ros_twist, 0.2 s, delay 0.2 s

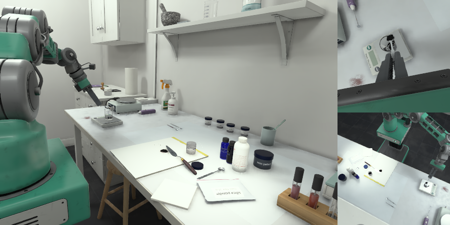R 429 574 128, 53 0 -85, -17 -98 -11, 8. Camera 84 -476 348, 59 77 -24, 80 -60 4

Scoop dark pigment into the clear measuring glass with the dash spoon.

twist: {linear: {x: -0.003, y: 0.016, z: -0.003}, angular: {x: 0.00, y: -0.02, z: 0.02}}
gripper: {position: 0.000}
